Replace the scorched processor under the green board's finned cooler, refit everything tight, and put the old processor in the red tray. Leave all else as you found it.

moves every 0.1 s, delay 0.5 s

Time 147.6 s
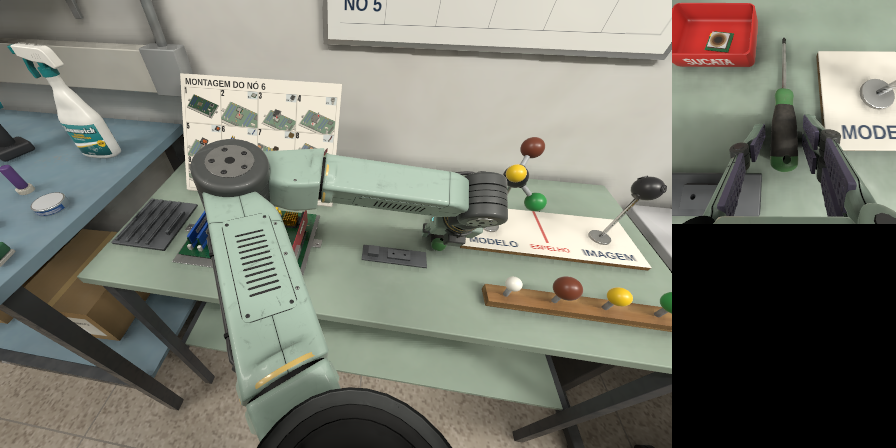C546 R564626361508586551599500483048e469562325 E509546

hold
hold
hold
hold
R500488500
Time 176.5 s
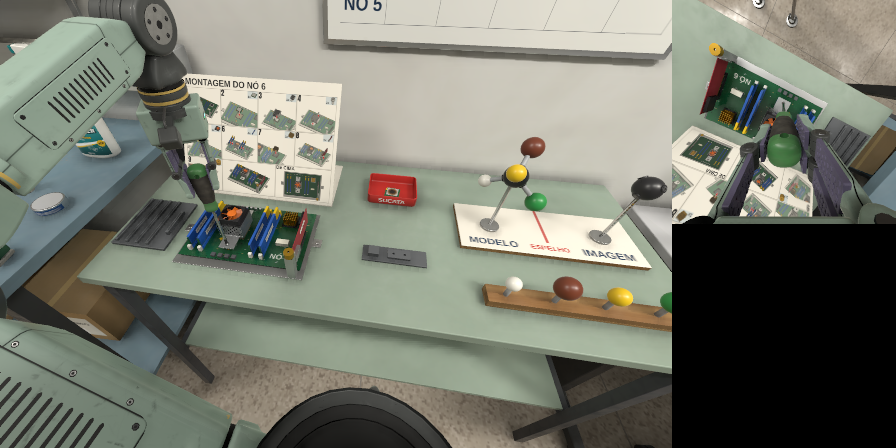C546 R441583355500600499407500463031e425547270 E509546

R502500498501440500500e499501498
R502501499500441501500e499501499
R502500499500440500500e500500500
R502500499500439500500e500501500
R502500500500440500500e500500500
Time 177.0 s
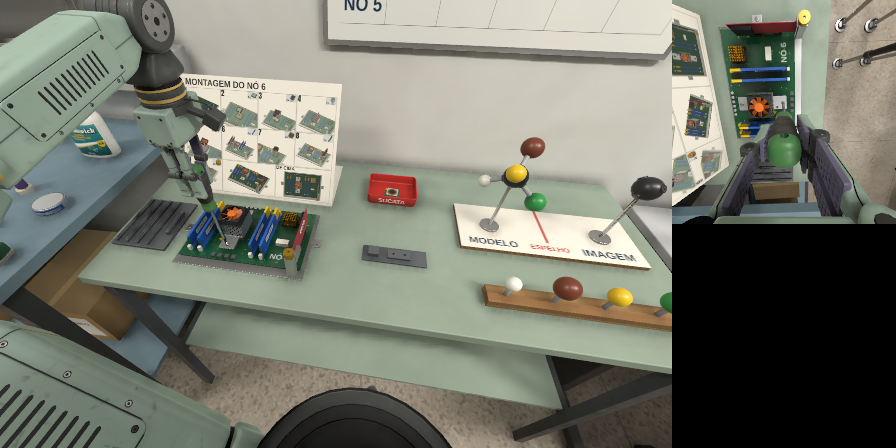C546 R441582354500600499491499400031e426543268 E509546

R502500501500439500500e500501502
R502500501500441501500e501498501
R502500501500441501500e500501501
R502500502501440500500e500500501
R501501502501439500500e500501502
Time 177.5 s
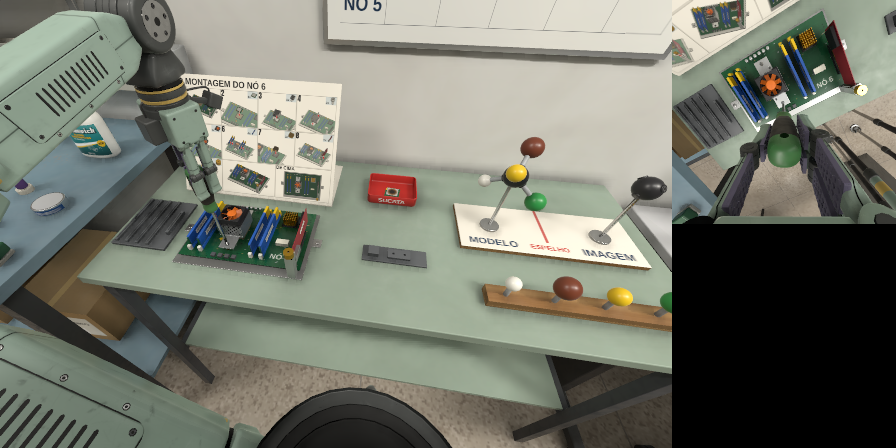C546 R442582353500600500585500448031e425543267 E509546

R500500502500440500500e501498502
R500500502500440500500e500501503
R500500502500439500500e501500503
R499501502500444500500e501500502
R499504501500466500500
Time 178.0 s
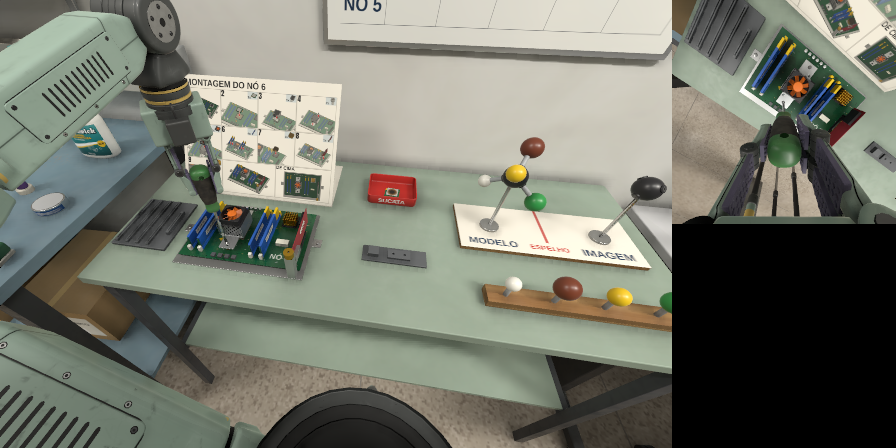C546 R443582354500600500584500554031e425544268 E509546

R500507500500489500500
R500506500500507500500e497507501
R500503500500519500500e496511502
R500504499500535500500
R501503498500549500500
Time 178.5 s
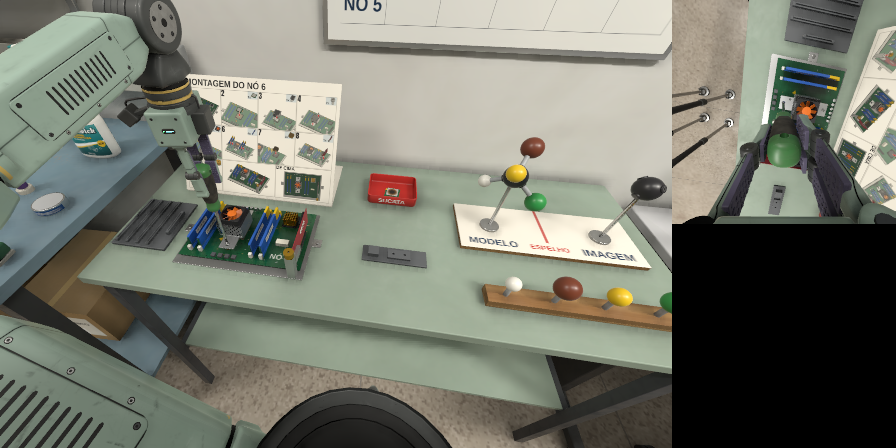C546 R443583355500600500489500599031e426543269 E509546

R500504498500556500500
R499504498499557499500e499502498
R499503499499559499500e499501498
R499503498500557500500e499501498
R499503499499557500500e499501497
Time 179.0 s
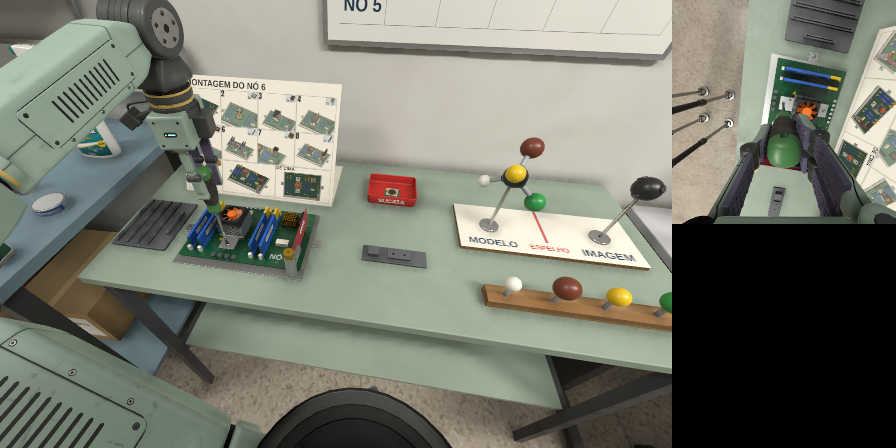C546 R443584355499600500507500600031e425547270 E509546

R498504499499558499500
R498503499499558499500e499501498
R498503499499559499500e500499498
R498503500499558499500e500500499
R498503501499559500500e500500500
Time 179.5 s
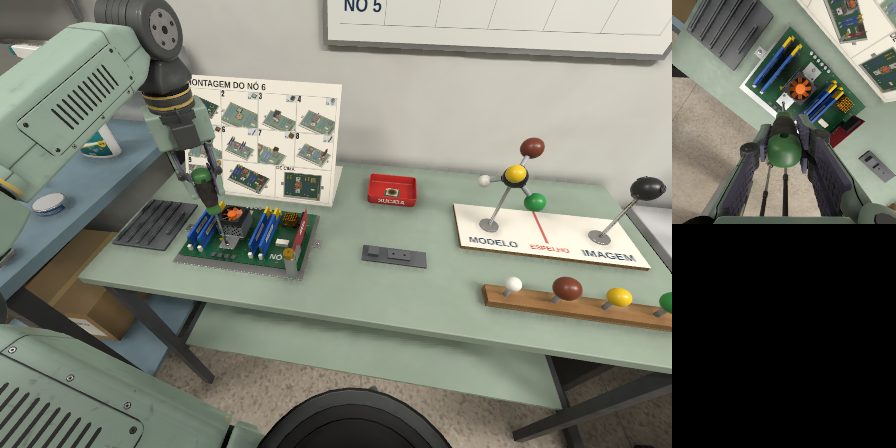C546 R443584353499600500590501544031e424549269 E509546

R498503501499558500500
R498503501499558499500e499503501
R498503501499558499500e500500499
R499504501499557500500
R499503502499559500500e501499502
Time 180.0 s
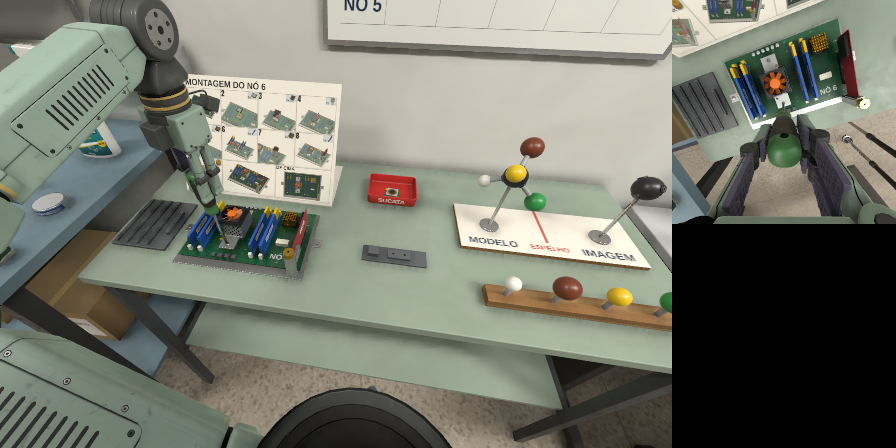C546 R442584353499600500582501443031e423549269 E509546

R499503503499557500500
R500504502499557500500e500503504
R501504502499557500500e501498500
R501504502499557500500e500501500
R501504502499554500500e499507504
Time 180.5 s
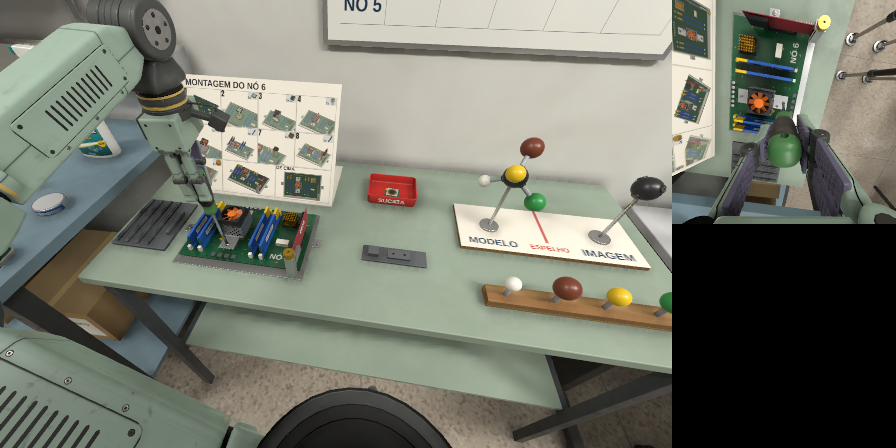C546 R441584354499600501489500401031e423550269 E509546

R500504501499535500500
R500504500500513500500
R500503500500503500500
hold
R499503500499498500500
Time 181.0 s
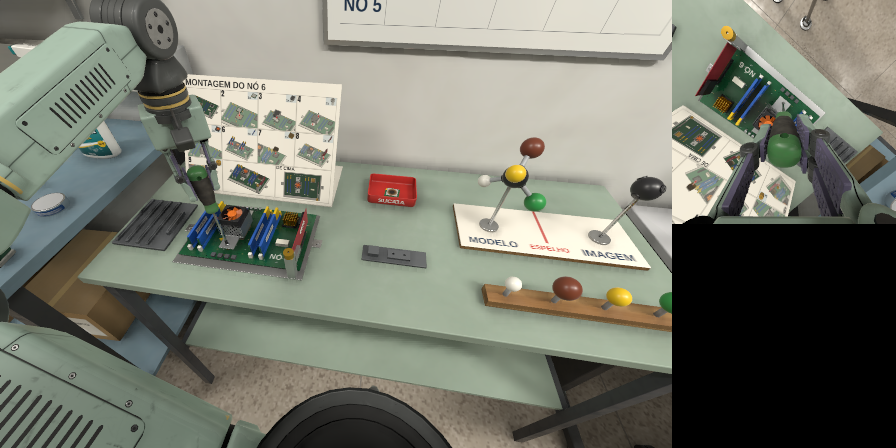C546 R441584355499600500408500460031e424549270 E509546

R499498500500481500500
R498493499500463500500
R498492498500450500500
R499496498500443500500
R500500498500441500500
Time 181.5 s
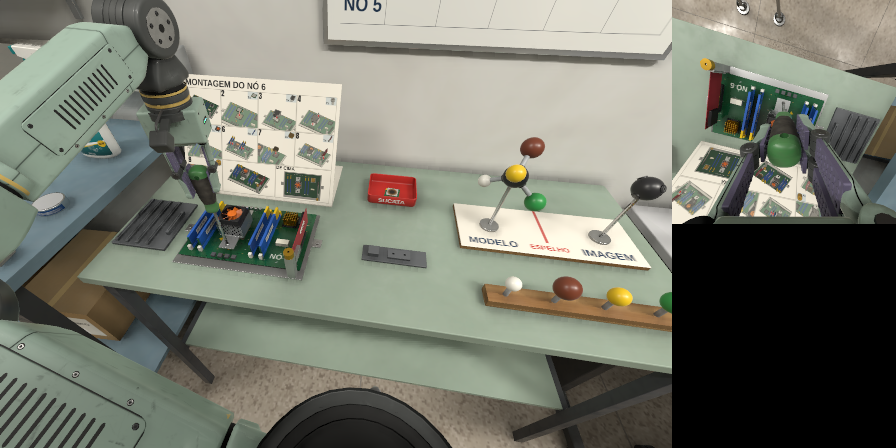C546 R441584355500600500401500490031e424551271 E509546

R500500498500441500500e502492496
R500500497500441501500e501495496
R501500498500440500500e499501498
R502500498501440500500e499501498
R502500498500440500500e499501498
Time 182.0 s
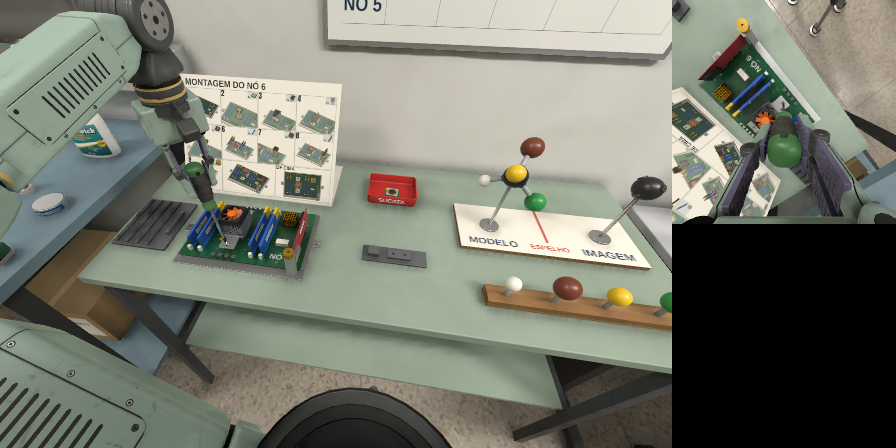C546 R441582355500600500431500428031e425546269 E509546

R502500499500439500500e500500500
R503500500500440500500e500500500
R503501500500440501500e500501501
R502500500500441501500e501499501
R502500501500441500500e500501502
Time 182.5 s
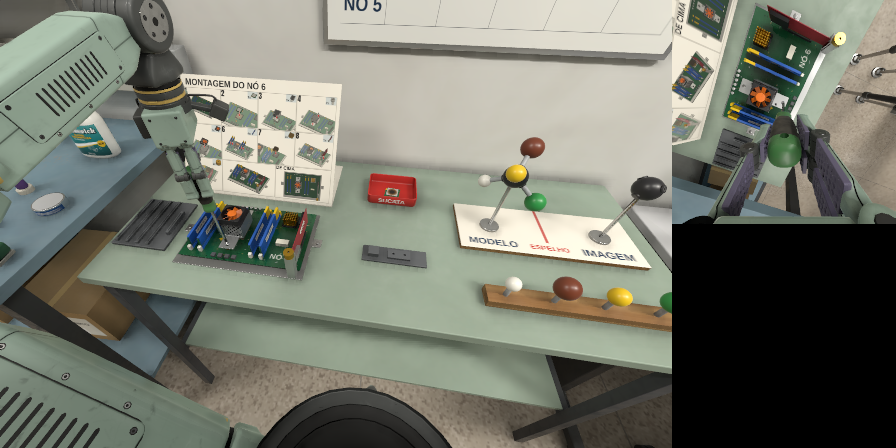C546 R441582353500600500534500406031e425543267 E509546

R502500502500440500500e500500502
R501500502500440500500e500501502
R501500502500440500500e501499501
R501500502501441501500e500502502
R500500502500440501500
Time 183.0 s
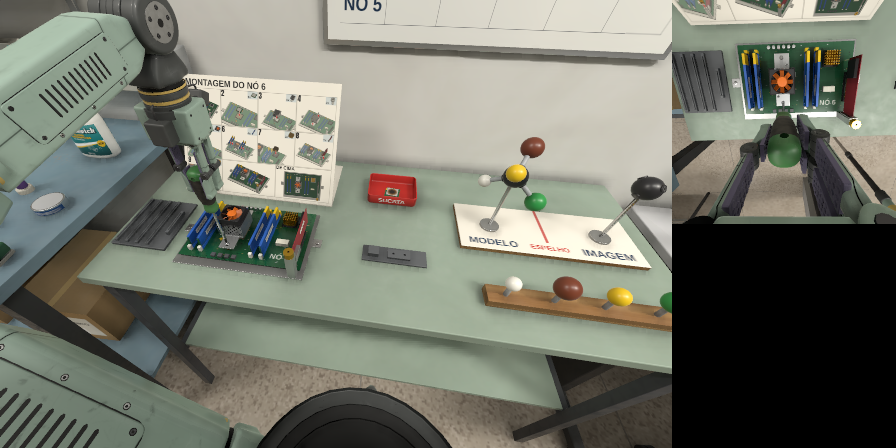C546 R442582353499600499600501490031e425543267 E509546

R499501502500440500500e501499502
R499501502500445500500e499504503
R499504501500466500500
R500507501
R500506500500506500500
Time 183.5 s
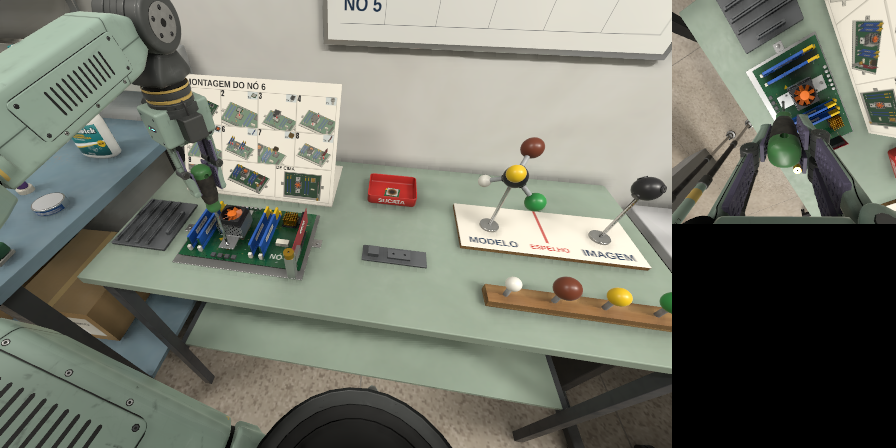C546 R443582354500600500552500585031e426544269 E509546

R501503499500519500500e499502499
R501504499500536500500
R501504498500550500500
R500504498500556499500
R499504498499559499500
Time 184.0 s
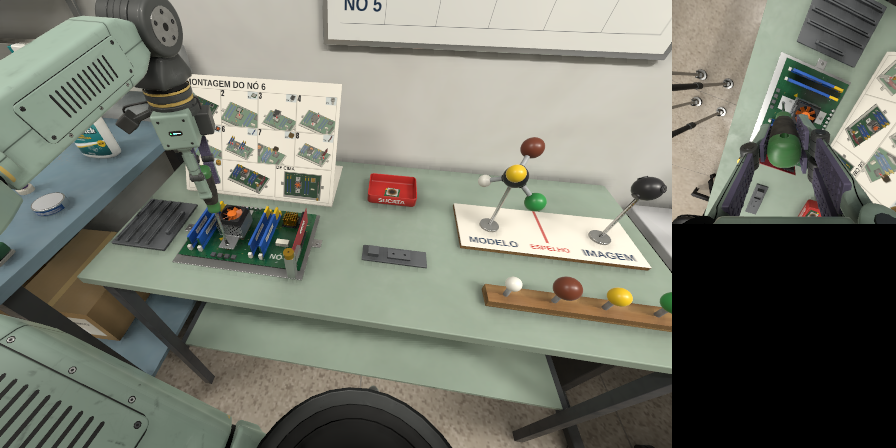C546 R443584355500600499479501598031e426544269 E509546

R499504498499558499500e498503498
R499504498500558499500e499500498
R499504498500558499500e498503497
R498504499499558499500e499501498
R498504500499557499500e499503500
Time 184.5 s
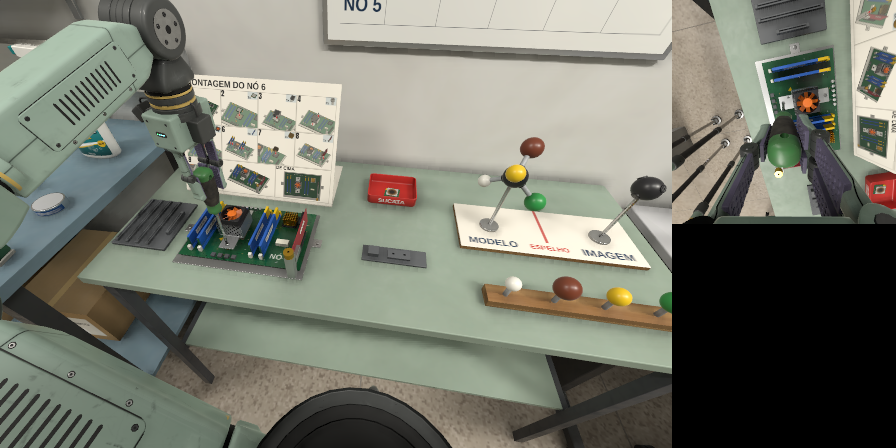C546 R443584354499600500546501589031e424548270 E509546

R498504500499557499500e500500498
R498504500499558499500e499502499
R498504500499557499500e497509500
R498504501499557500500e500501501
R498504501499558500500e500501501
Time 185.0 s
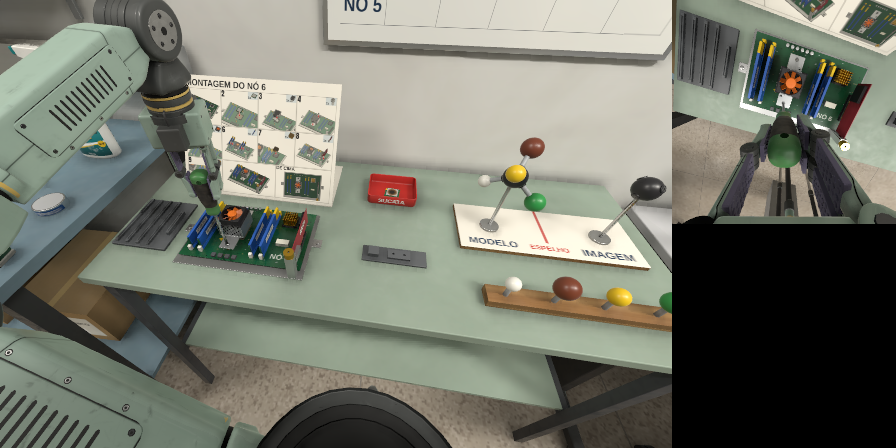C546 R442584353499600500600501502031e424549269 E509546

R498504501499559499500e500501502
R498504502499558499500e501498501
R499504502499558500500
R500504502499559500500e500503503
R500504502499558500500e501499503
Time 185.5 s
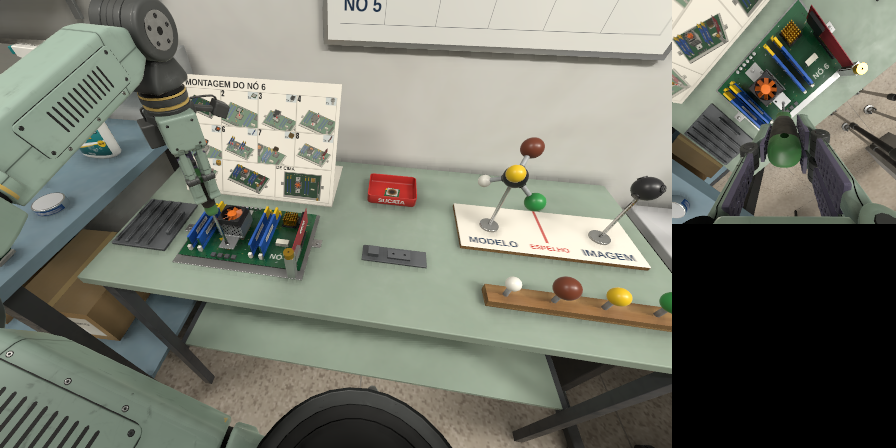C546 R441584353499600500551500414031e424549269 E509546

R500504502499557500500e499505504
R501504502499559500500e498511506
R501504502499555500500e501500503
R501504501499535500500e502494499
R500504500500513500500e500498498
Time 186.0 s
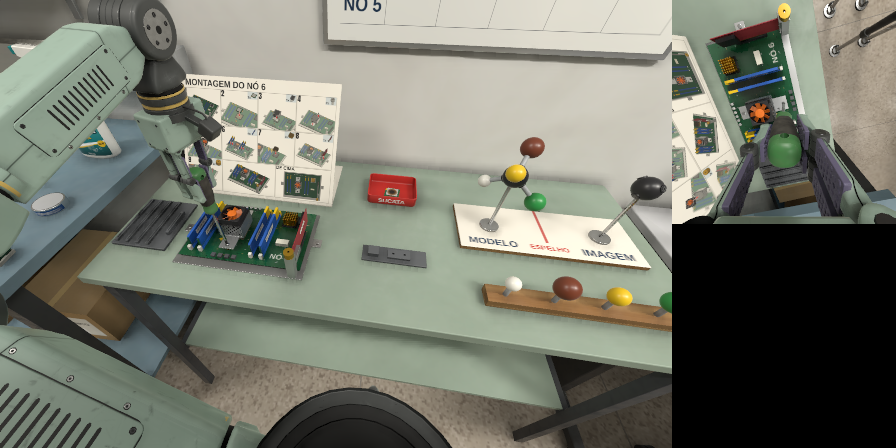C546 R441584354499600500449500414031e424549270 E509546

Re500499499
hold
hold
R499498500500481500500
R499493499500461500500
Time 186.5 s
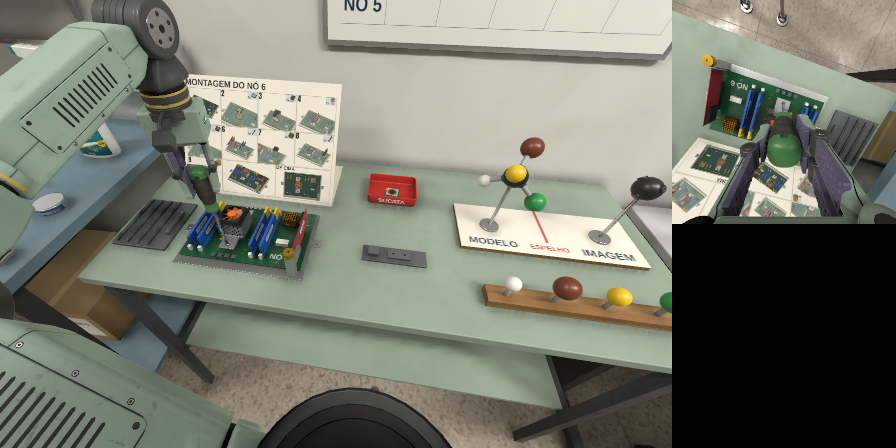C546 R441584355500600500401500488031e424549271 E509546

R499492498500449500500
R499496498500443501500
R499500498500440500500e501495497
R500501497500440500500e498502498
R500500497500440500500e498503498
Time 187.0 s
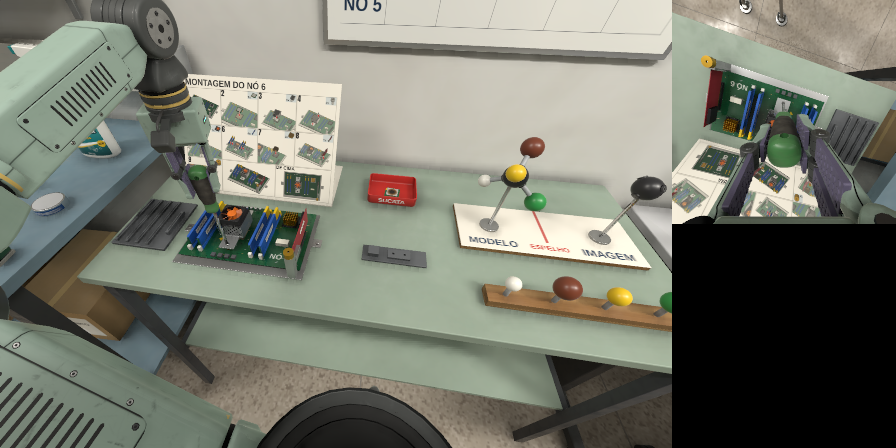C546 R441584355500600500402500479031e424548270 E509546

R501499498500440500500e500499498
R502500499500440500500e499502499
R502500499500440501500e500499498
R503501499500440501500e500500499
R503500499500440500500e500500499
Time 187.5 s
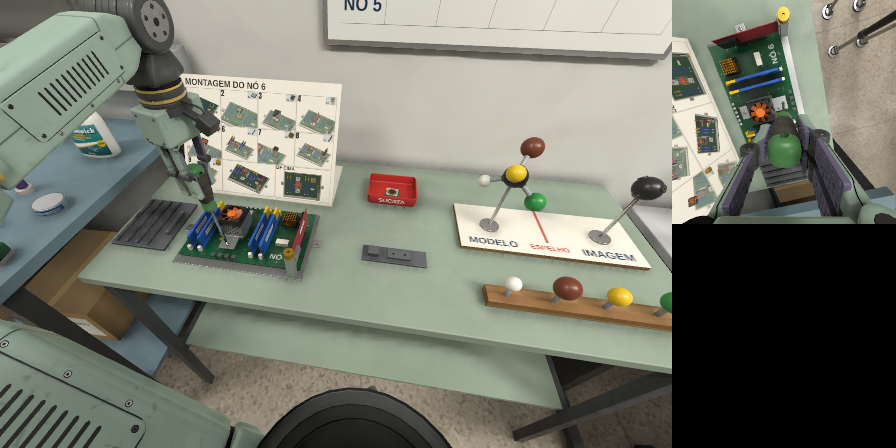C546 R441582354500600499469499405031e426544268 E509546

R503500500501439500500e500500500
R502500501501440500500e500500500
R502500501500440500500e500500501
R502500501500440500500e500502503
R501501502500440500500e501499502
